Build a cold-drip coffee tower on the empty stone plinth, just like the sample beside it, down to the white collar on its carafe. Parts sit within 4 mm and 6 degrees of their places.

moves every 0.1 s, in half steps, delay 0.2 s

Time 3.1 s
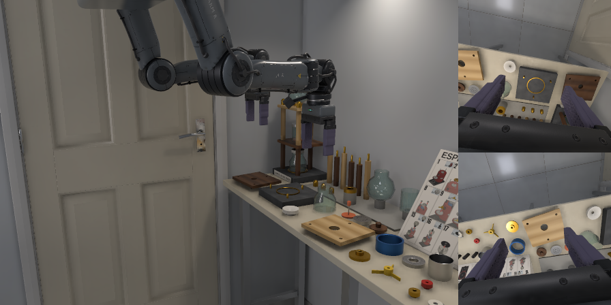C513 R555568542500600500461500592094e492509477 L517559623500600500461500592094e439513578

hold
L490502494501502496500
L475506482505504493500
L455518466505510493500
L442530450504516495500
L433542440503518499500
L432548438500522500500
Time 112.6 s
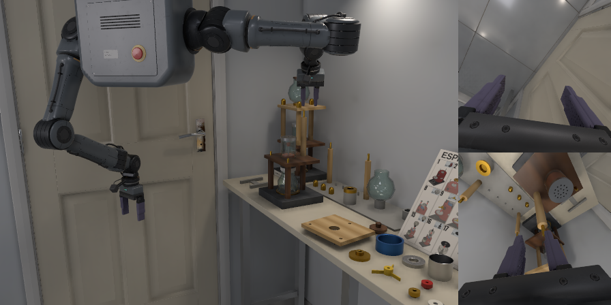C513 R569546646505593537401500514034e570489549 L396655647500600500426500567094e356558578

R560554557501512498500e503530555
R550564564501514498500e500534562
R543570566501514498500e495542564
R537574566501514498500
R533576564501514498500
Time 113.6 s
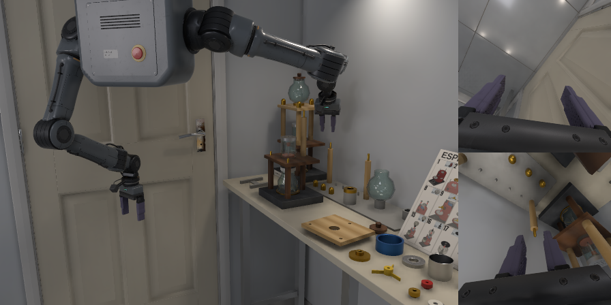C513 R593579677513593535406500535031e566510582 L396655648500600500426500567094e356558578

R510540523
R506522511
hold
hold
hold
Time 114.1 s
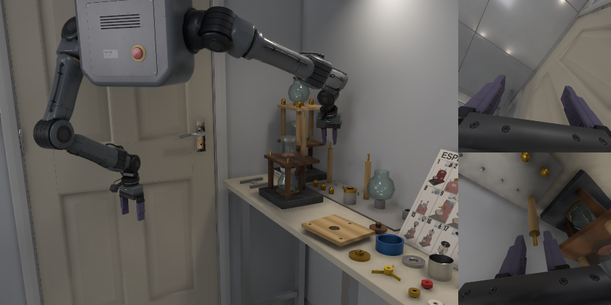C513 R597592686514593534407500537031e561514594 L396655648500600500426500567094e356558578

R502518505
R506538513
R506548517
R508546518
R507540515
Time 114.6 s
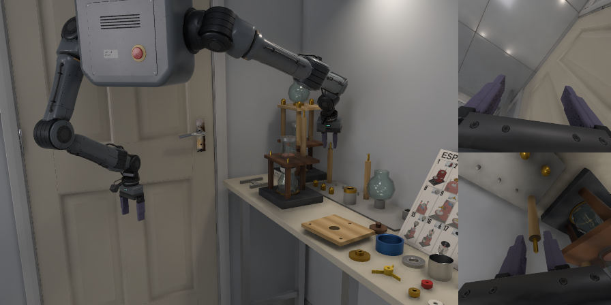C513 R598598688514593535407500537031e559516597 L396655648500600500426500567094e356558578

R506532513
R504518506
hold
hold
R500500500500500500469
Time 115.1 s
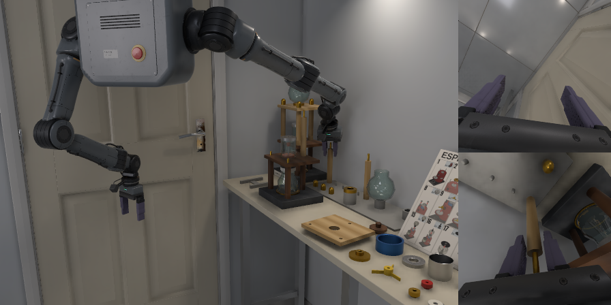C513 R600606691514593535407500537031e554518606 L396655648500600500426500567094e356558578

hold
hold
hold
hold
hold
hold
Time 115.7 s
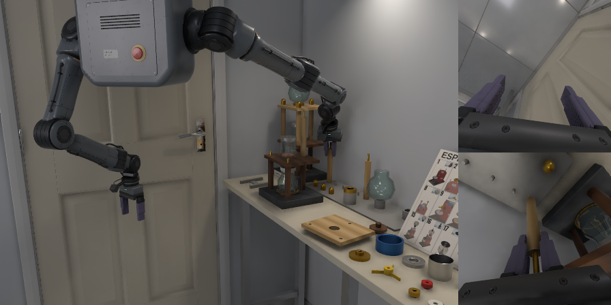C513 R600606691514593535407500537021e554518606 L396655648500600500426500567094e356558578

hold
R500482500
R498460499
R497438497500496500500
R490424492500488500500
R475412482500482500500
R459410472499478502500
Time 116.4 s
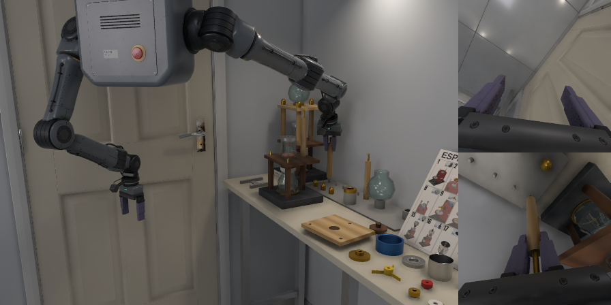C513 R599598691514593535407500536021e557516602 L396655648500600500426500567094e356558578

R446416462499474502500
R437422459499472502500
R429428456499470502500
R423436456499470502500e521468446
R414448456499468502500e521456450
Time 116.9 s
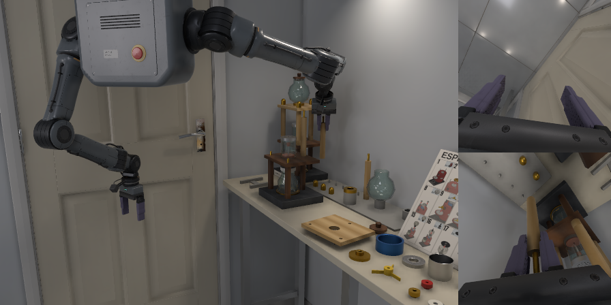C513 R588575682507593537401501516021e566510586 L396655648500600500426500567094e356558578

R408458456499468502500e517456455
R401468458499468502500
R396476458499470502500
R396480458499472502500e505482476
R396484458499472502500e505476481
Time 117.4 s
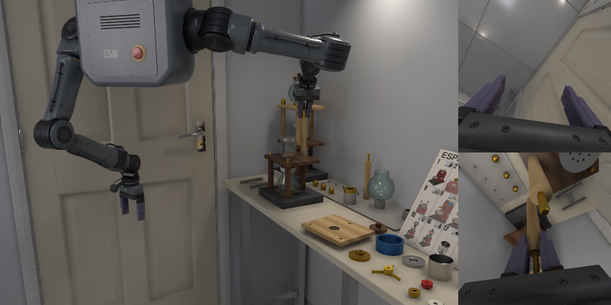C513 R564561670496593537401501487021e570500572 L396655647500600500426500567094e356557578

R404492461499476502500
R412500466499480502500
R436508478499486502500
R462514488499492502500
R483510494
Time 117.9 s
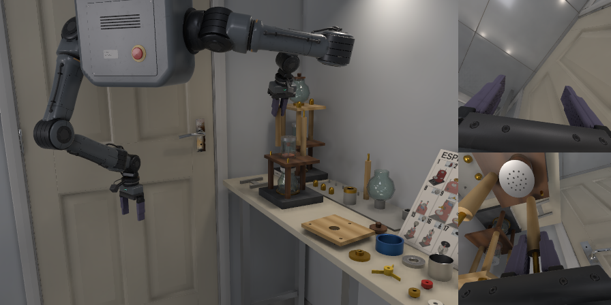C513 R538558660487593535406501465021e571497567 L396655647500600500426500567094e356558578

hold
hold
hold
R499502502
R501506503
R502510501
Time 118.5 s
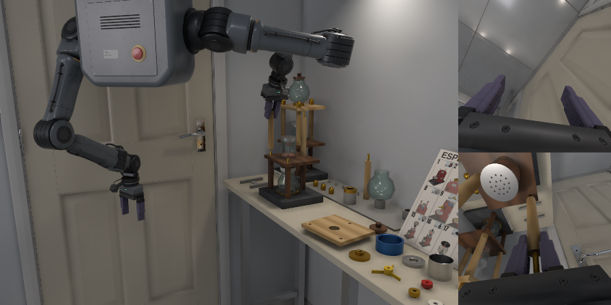C513 R533560658485593534408500461021e571498567 L396655648500600500426500567094e356558578

R502510501
R500510500
R500510500
R500510500
R500510500
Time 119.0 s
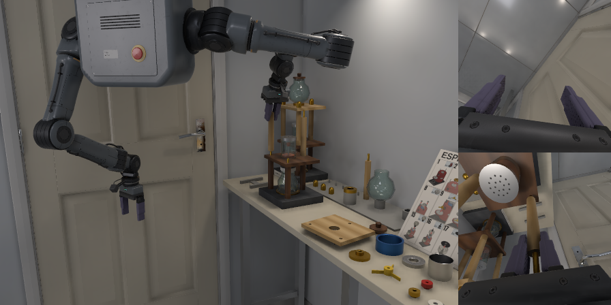C513 R533562658485593534408500462021e571499567 L396655648500600500426500567094e356558578

R500510500
R500510500
R500510500
R500510500
R500508500
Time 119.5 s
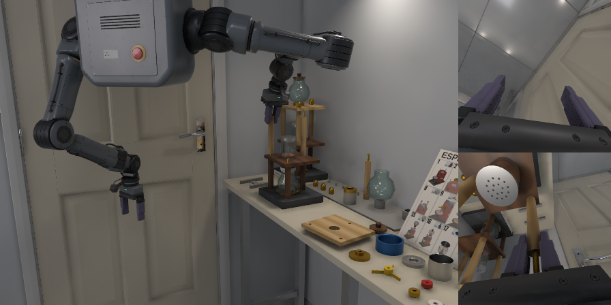C513 R533565658485593534408500461021e570500567 L396655648500600500426500567094e356558578

hold
hold
R500502500500500500513
hold
hold
hold
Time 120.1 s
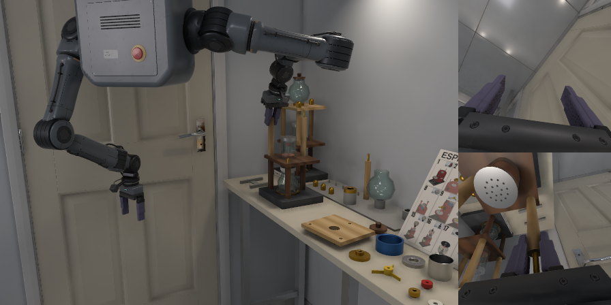C513 R533566658485593534408499462021e570500567 L396655648500600500426500567094e356558578

hold
hold
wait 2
R501488496
R504476491
R505468487
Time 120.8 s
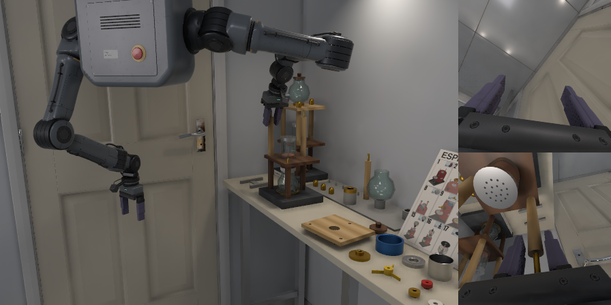C513 R533566658485593534408500462034e570500567 L396655648500600500426500567094e356558578

R505464487
R506468490
R504476491
R502488494
hold
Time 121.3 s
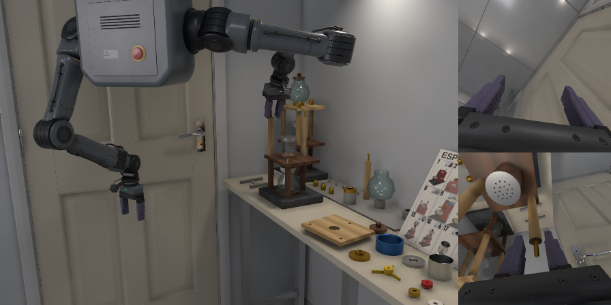C513 R534558655485593534408500462034e571496564 L396655648500600500426500567094e356558578

hold
hold
B497497500
B489489500
B478478500
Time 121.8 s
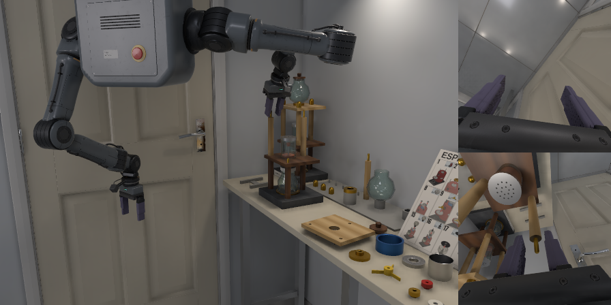C513 R534557654485593534408500462034e571496563 L396655648500600500426500567094e356558578

B469469500
B464463500
B463462500
B466465501
B473473501
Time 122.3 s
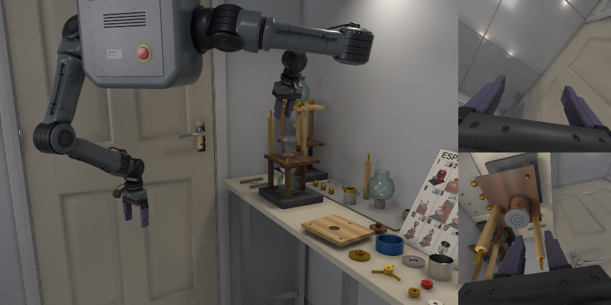C513 R542557635485593534408500462034e578496547 L404655628500600500426500567094e363558562

B484484500
B495494500
hold
hold
hold
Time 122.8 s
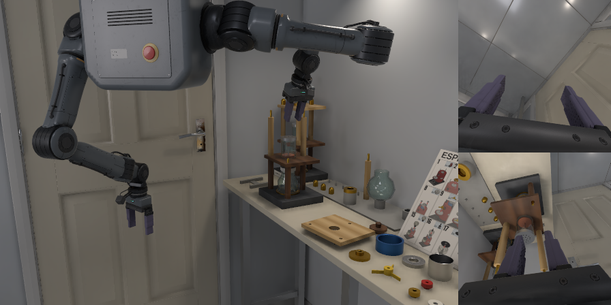C513 R548557622485593534408500461034e585496531 L410655615500600500426500567094e369558546

hold
hold
hold
R522498498500502500500
R551496496502506501497
R580502498504512501500
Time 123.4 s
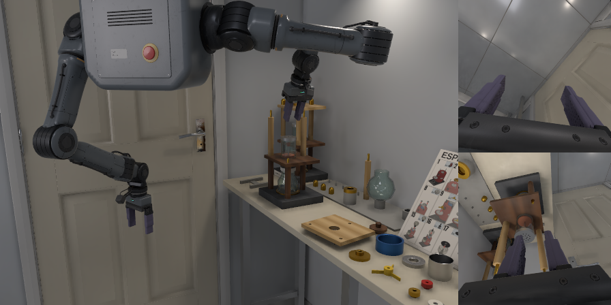C513 R548557623485593534408500461034e585496532 L409655616500600500426500567094e369558546

R598514501504516501500
R604528503506520502500
R603540505506522500500
R600550506506522500500
R597556509506524500500
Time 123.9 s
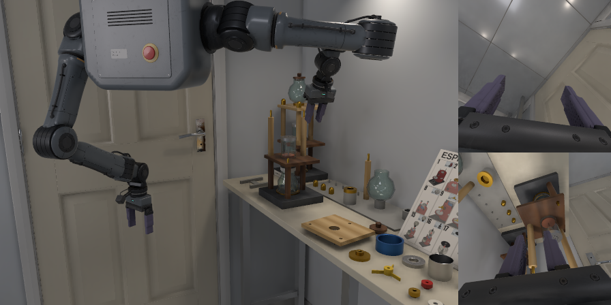C513 R569559623488592538404499473031e585492523 L410655615500600500426500567094e370558546

R598560512507524498500
R596560511507524498500
R596560511507524498500
R594560512507522498500
R588562516506520500500
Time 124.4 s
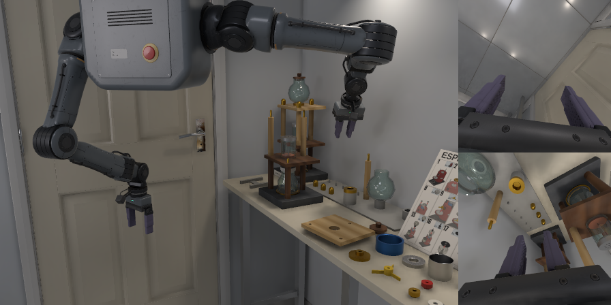C513 R597574625497589545400499494031e584496523 L409655615500600500426500567094e369558546

R582562516504518500500
R558552516503512497500
R533538515503508499500
R514520509
R505506504
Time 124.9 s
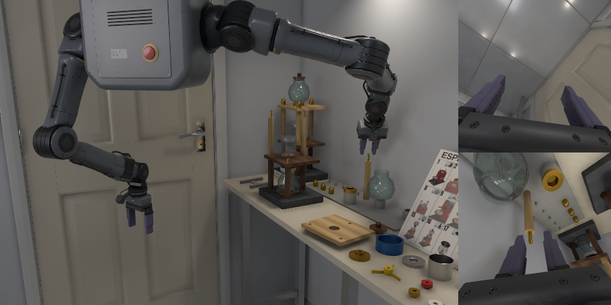C513 R619590629505587549401500510031e583505532 L410655616500600500426500567094e369558546

hold
hold
hold
hold
R500516511e499504515
R501534520
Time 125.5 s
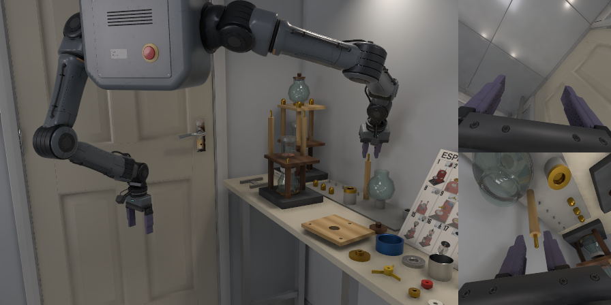C513 R621593630506587550401500512031e583507534 L409655615500600500426500567094e369558546

R501544526
R503546527
R502540522
R502530518
R501516509
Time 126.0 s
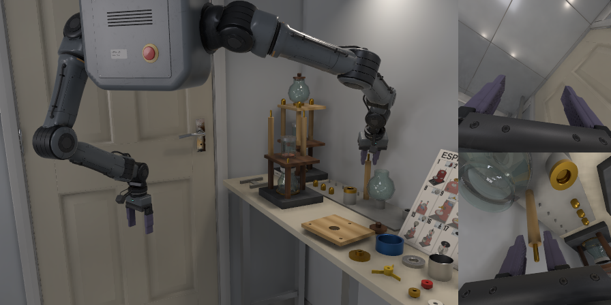C513 R622602635506587550401499512031e581512542 L409655615500600500426500567094e369558546

R501506503
hold
R500500500500500500469
hold
hold
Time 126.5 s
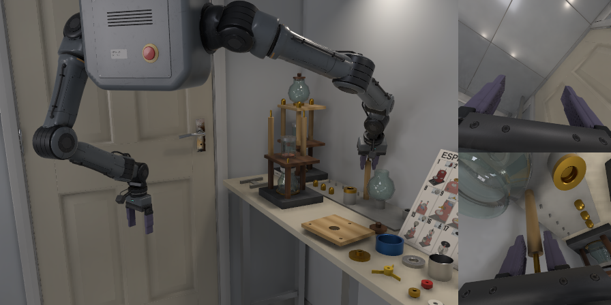C513 R622606637506587550401500512031e579514547 L409655615500600500426500567094e369558546

hold
hold
hold
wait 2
R500480500
R498460499
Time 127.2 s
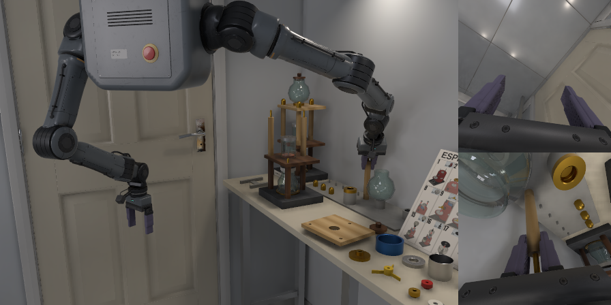C513 R622606637506587550401500512021e579514547 L409655615500600500426500567094e369558546

R489444500500496500500
R473434503500494500500
R454424502500490500500
R440418501500486500500
R432416500500482500500
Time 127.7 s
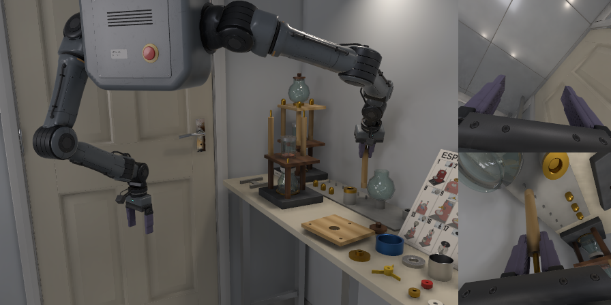C513 R618592638505587550400500509021e582509541 L409655615500600500426500567094e369558546

R426418497499480502500
R420422495499480502500
R416430491499480502500
R407444486499478502500e504468474
R398458480500478500500
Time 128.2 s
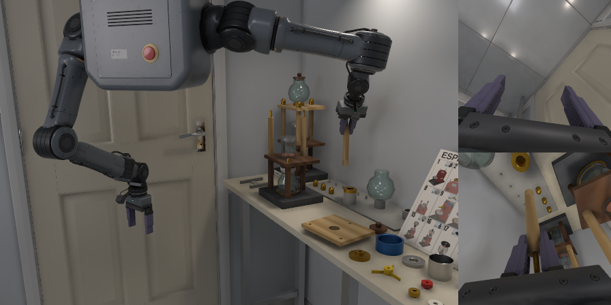C513 R598570637497587550400501492021e584500531 L410655615500600500426500567094e369558546

R394466481500478500500
R391474482499478502500
R391478484499480502500
R391482484501482503500
R397490484499484502500
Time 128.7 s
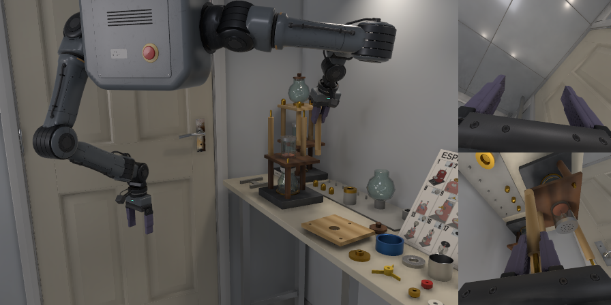C513 R570560632487587548404501473021e585494525 L409655615500600500426500567094e370558546

R407498486499486502500
R433504491
R462512494500496500500
R484510496
R494502500
